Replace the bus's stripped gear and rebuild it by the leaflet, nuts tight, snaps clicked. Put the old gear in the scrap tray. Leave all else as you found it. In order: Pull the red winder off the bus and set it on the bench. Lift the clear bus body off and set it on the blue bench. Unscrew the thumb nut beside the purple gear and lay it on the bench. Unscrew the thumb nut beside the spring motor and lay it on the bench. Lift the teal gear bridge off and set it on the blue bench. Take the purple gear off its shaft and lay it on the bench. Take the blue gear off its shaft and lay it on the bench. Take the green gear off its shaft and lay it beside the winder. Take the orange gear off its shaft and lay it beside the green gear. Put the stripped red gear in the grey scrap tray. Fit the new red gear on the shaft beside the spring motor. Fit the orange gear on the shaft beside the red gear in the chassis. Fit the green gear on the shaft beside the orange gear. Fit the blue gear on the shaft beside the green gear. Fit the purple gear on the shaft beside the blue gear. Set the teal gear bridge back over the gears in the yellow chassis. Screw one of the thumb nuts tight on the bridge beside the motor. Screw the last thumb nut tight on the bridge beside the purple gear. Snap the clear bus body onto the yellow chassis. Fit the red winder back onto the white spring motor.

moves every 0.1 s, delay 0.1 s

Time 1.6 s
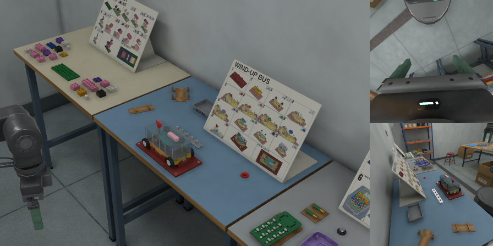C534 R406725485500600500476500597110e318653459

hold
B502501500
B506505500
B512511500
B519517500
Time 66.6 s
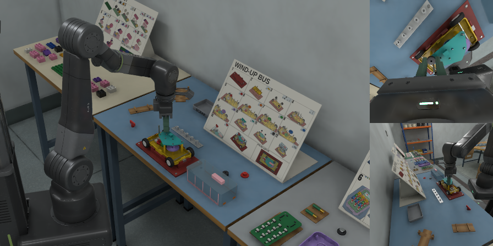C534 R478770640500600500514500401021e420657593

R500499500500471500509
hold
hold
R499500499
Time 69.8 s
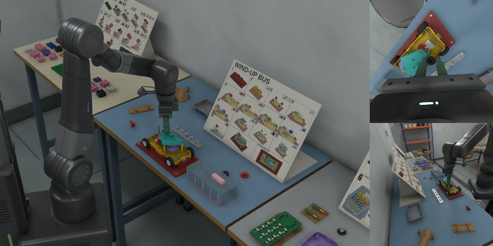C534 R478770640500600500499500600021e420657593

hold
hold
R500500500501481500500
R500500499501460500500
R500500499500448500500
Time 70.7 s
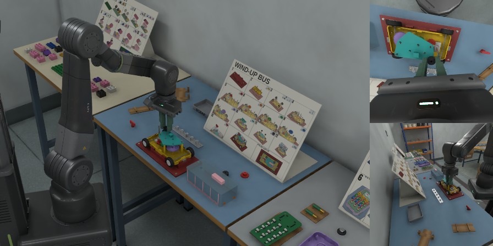C534 R478770640500600500414500551021e420657593

R500500500500442500500
R500500500500441500500
R500500500500441500500
R500500500500442500500
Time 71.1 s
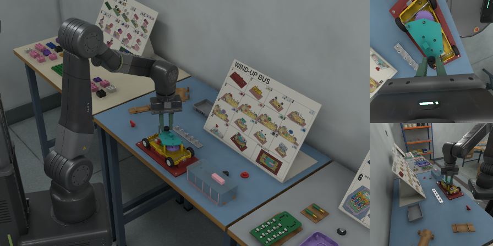C534 R478770640500600500405500468021e420657593

R500500500500442500500
R500500500500441500500
R500500500500441500500
R500500500500442500500
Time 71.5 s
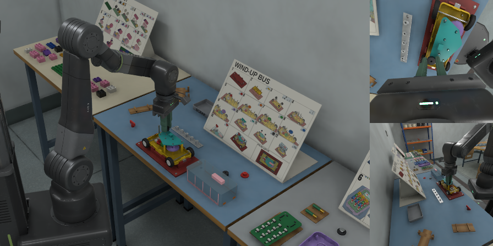C534 R479770640500600500462500407021e420657593

R500500500500443500500
R500500500500446500500
R499500500500453500510
R499500500500471500508
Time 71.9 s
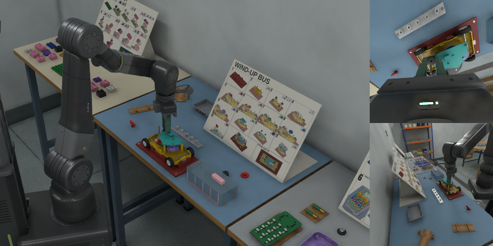C534 R479770640500600500541500409021e420657593

hold
hold
hold
hold
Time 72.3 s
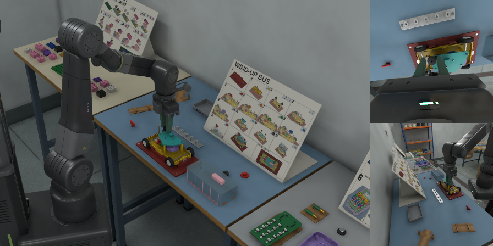C534 R478770640500600500556500417029e420657593

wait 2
R500487499500519500500
R500476499500539500500
R500481499500549500500
R500493499500552500500
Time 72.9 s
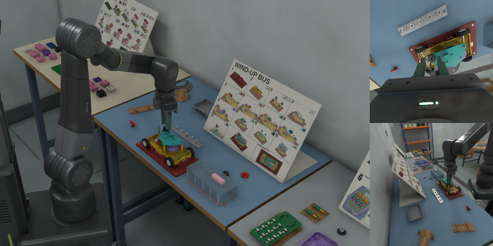C534 R478765640500600500531500405029e418656591

R500499500500554500500
R500500500500554500500
R500500499500554500500
R500500499500554500500
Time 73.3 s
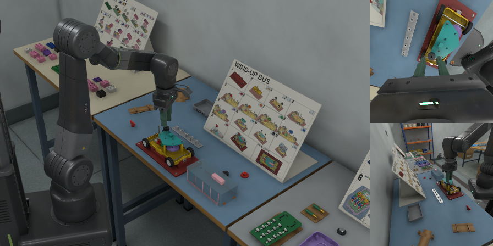C534 R478763640500600500455500411029e417656590

R500499499500554500500
R500500500500554500500
R500500500500554500500
R499500499500554500500
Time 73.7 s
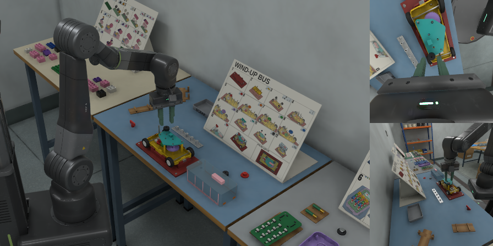C534 R479763640500600500405500470029e417656590

R499499499500554500500
R500499499500554500500
R500499500500554500500
R500500500501555500500
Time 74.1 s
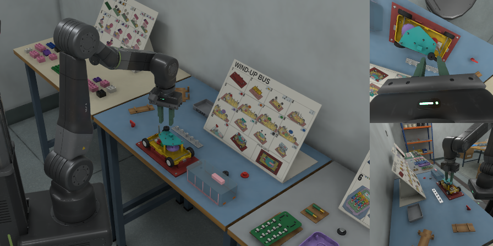C534 R478763640500600500412500547029e417656590

R500500499501554500500
R500501499500552500500
R499511499500542500500
R499521499500529500500
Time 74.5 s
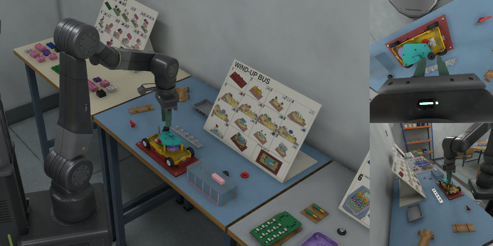C534 R479764640500600500472500596029e418656590

R499517499500515500500
R500507500500505500471
hold
hold
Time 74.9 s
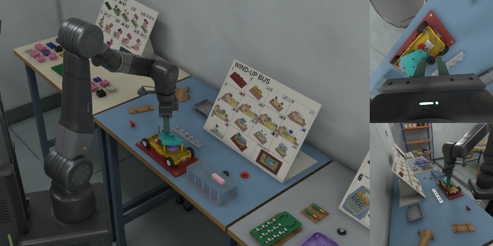C534 R479770640500600500499500600029e420657593

hold
hold
hold
R500499500501480500500
R500499500501460500500
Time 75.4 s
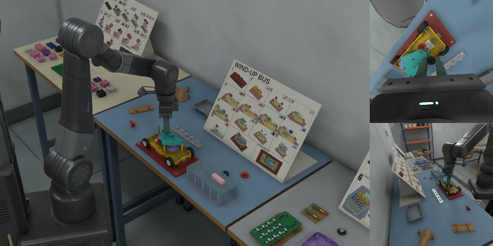C534 R479770640500600500496500600021e420657593

R500499500500449500500
R500499500500444500500
R500499500500442500500
R500499500500442501500
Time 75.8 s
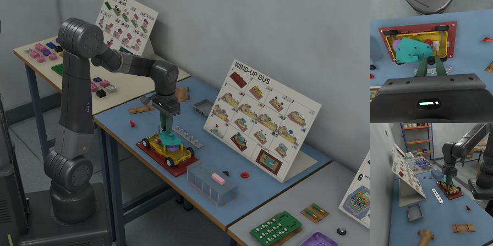C534 R478770640500600500427501569021e420657593

R500499500500442501500
R500499500501441500500
R500499500501441500500
R500499500500442500500
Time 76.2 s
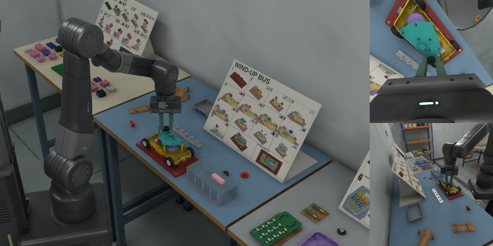C534 R478770640500600500401500489021e420657593

R500499500500442500500
R500499500500441500500
R500499500500441500500
R500499500500442501500
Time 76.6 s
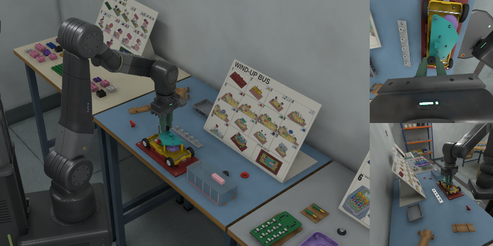C534 R478770640500600500443500418021e420657593

R500499500500442500500
R500499500500442500500
R500499500500446500500
R500499500500453500510
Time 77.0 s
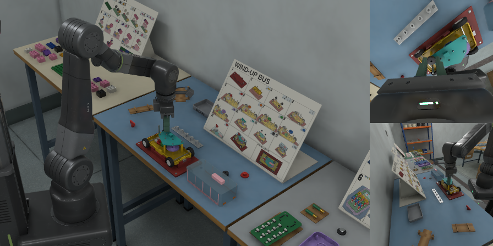C534 R478770640500600500524500403021e420657593

R500499500500472500508
R500499500500490500500
hold
hold
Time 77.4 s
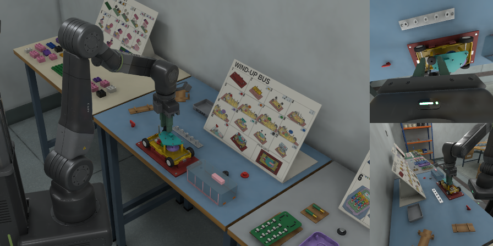C534 R478770640500600500556500417031e420657593

hold
hold
hold
R499488499500519500500
R499477499500538500500
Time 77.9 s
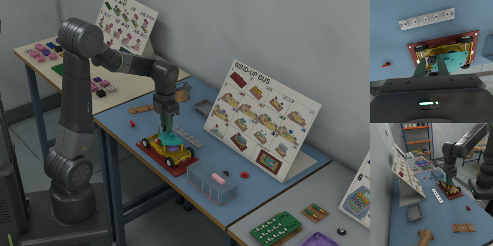C534 R478769640500600500553500415029e420657593

R500481499501549500500
R500494499500552500500
R500500499500554500500
R500500500500554500500
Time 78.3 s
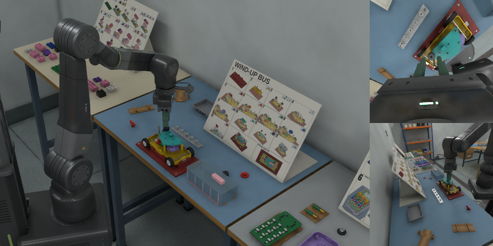C534 R478763640500600500484500401029e417656590

R500499499500554500500
R500500499500554500500
R500500499500554500500
R499499500500554500500
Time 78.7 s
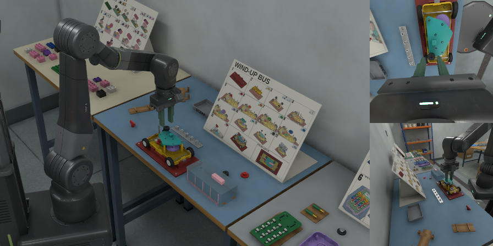C534 R479764640500600500418500443029e417656590

R499499500500554500500
R500500499500554500500
R500500499500554501500
R500500499500555501500
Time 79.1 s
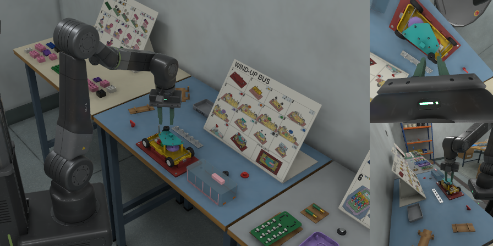C534 R478764640500600500402500519029e417656590

R500499500500555500500
R500499500500554500500
R499499499500554500500
R499502499500552500500
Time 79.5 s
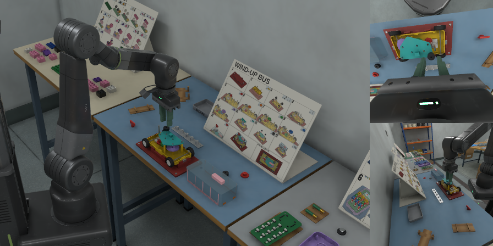C534 R478763640500600500445500584029e418656590

R500511499500541500500
R500520499500528500500
R500517499500515500500
R499507500500505500471
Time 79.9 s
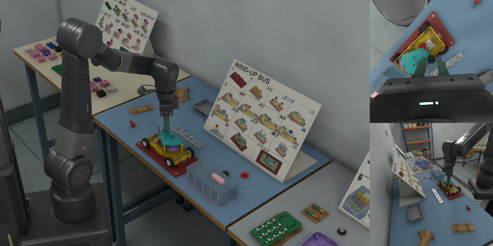C534 R478769640500600500496500600029e419656592

hold
hold
hold
hold
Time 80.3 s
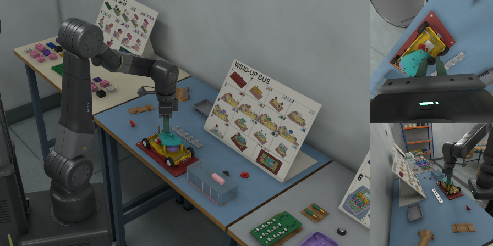C534 R478770640500600500498500600021e420657593

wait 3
R500500499501481500500
R500500499501461500500
R500500499500449500500
R500500499500444500500
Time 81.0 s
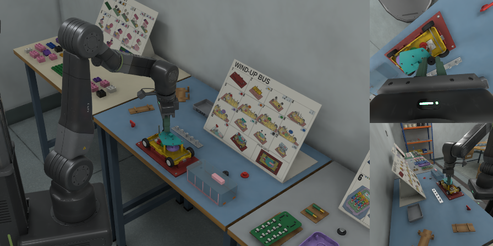C534 R478770640500600500471500596021e420657593

R500500499501442500500
R500500499501442500500
R500500500500442500500
R500499500500441500500
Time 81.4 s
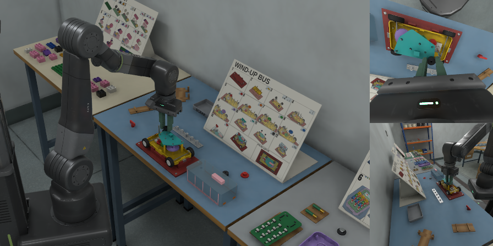C534 R478770640500600500409500542021e420657593

R500499500500441500500
R500499500500441500500
R500499500501442500500
R500499500501442500500
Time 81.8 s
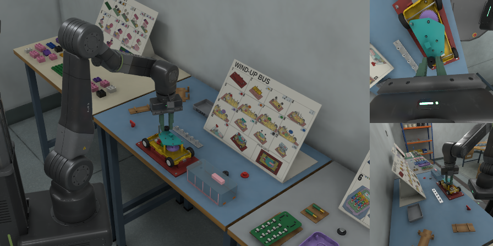C534 R479770640500600500409500458021e420657593

R500499500500441500500
R499499500500441500500
R499499500501442500500
R499499500500443500500
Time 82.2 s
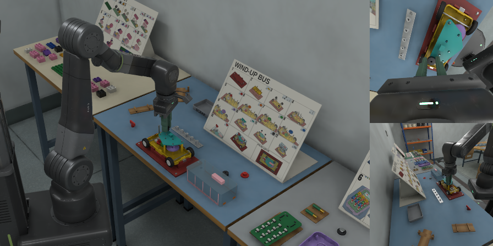C534 R479770640500600500473500404021e420657593

R499499500500446500500
R499499500501453500510
R499499500500472500508
R499500500500490500500
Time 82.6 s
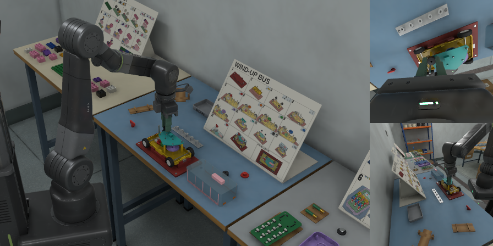C534 R479770640500600500548500412021e420657593

hold
hold
hold
hold
hold
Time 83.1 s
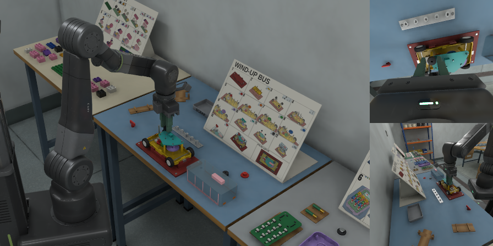C534 R478770640500600500556500417029e420657593

R500487499500519500500
R500476498500538500500
R500481498500549500500
R499494499500552500500
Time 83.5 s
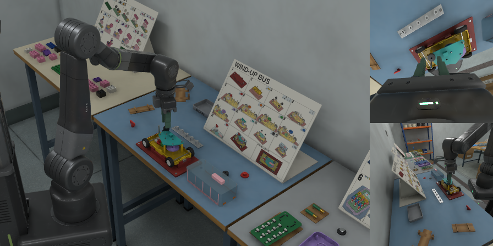C534 R478764640500600500523500403029e418656591

R500500500500554500500
R500500500500554500500
R500499499500554500500
R500499499500554500500
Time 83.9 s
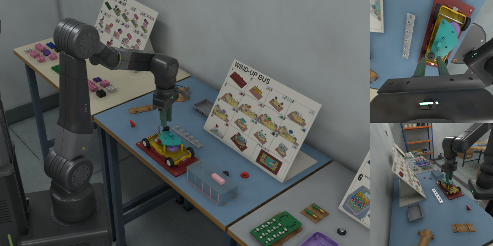C534 R478763640500600500447500415029e417656590

R500500499500554500500
R500500500500554500500
R499500500500554500500
R499499499500554500500
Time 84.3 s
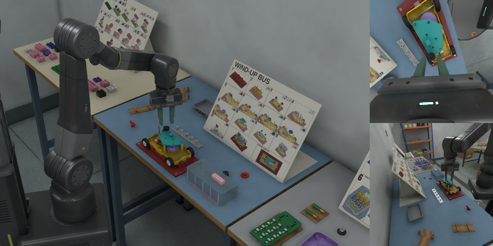C534 R478763640500600500402500479029e417656590

R500499499500555500500
R500500499500555500500
R500500500500554500500
R499499499500554500500
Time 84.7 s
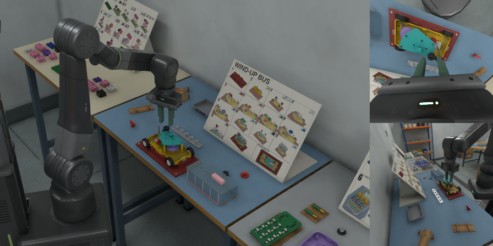C534 R478763640500600500417500556029e417656590

R500499499500554500500
R500502499500552500500
R500511500500541500500
R499519500501529500500
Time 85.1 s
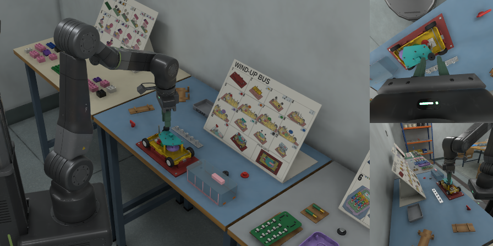C534 R479764640500600500479500598029e418656590

R499516499501515500500
R500507499500505500471
R500501499
hold
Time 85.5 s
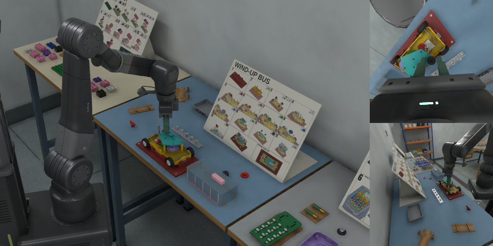C534 R478770640500600500499500600029e420656593

hold
hold
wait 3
R500499499500481500500
R500499499500460500500
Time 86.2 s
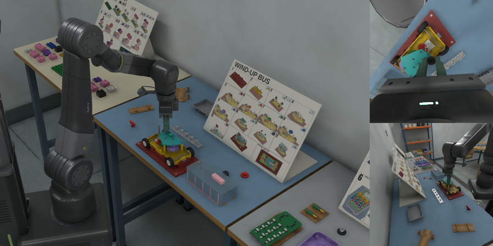C534 R478770640500600500498500600021e420657593

R500499499500448500500
R500499499500444500500
R500499499500442500500
R500499499500442500500
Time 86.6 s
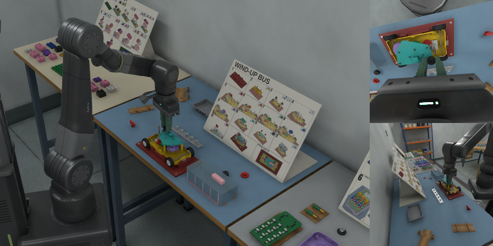C534 R478770640500600500435500576021e420657593

R500499499500442500500
R500499500500442500500
R500499500500441500500
R500499500500441500500
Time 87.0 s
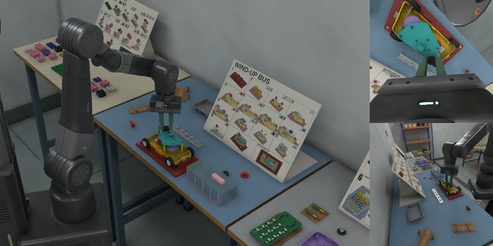C534 R478770640500600500400500501021e420657593

R500499500500442500500
R500499500500442500500
R500499500500441500500
R500499500500441500500
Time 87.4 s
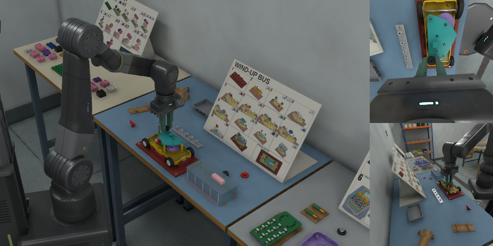C534 R478770640500600500434500424021e420657593

R499499500500442500500
R499499500500443500500
R499499500500446500500
R499499500500453500510
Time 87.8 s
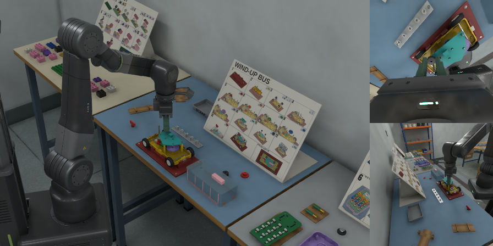C534 R478770640500600500514500401021e420656593

R499499500500471500508
hold
hold
R500500499
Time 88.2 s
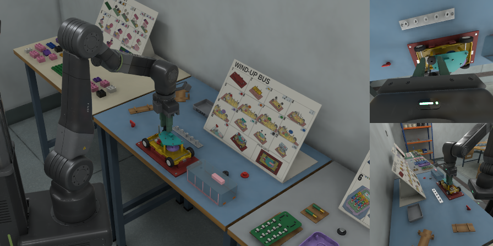C534 R478769640500600500556500417031e419656593

hold
hold
hold
hold
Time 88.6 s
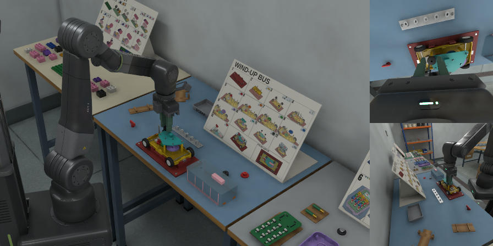C534 R478769640500600500556500417029e420656593

hold
R500488499500519501500
R500478499500538501500
R500482499500549500500
R499493499500552500500
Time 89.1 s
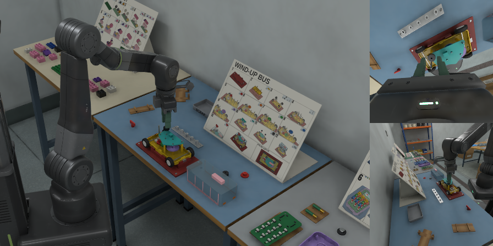C534 R478764640499600500523500403029e418656591

R500499500500554500500
R500500499500554500500
R500500499499554500500
R500499499499554500500
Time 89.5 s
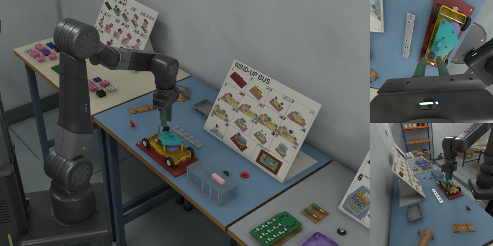C534 R478763640500600500447500415029e417656590

R500499500500554500500
R499500500500554500500
R499500499500554500500
R500500499500554500500
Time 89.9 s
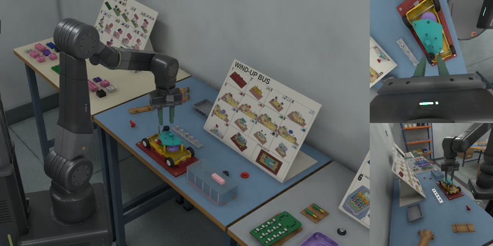C534 R478763640500600500402500479029e417656590

R500499499500554500500
R500499500500554500500
R500499500500554500500
R500500499500555500500
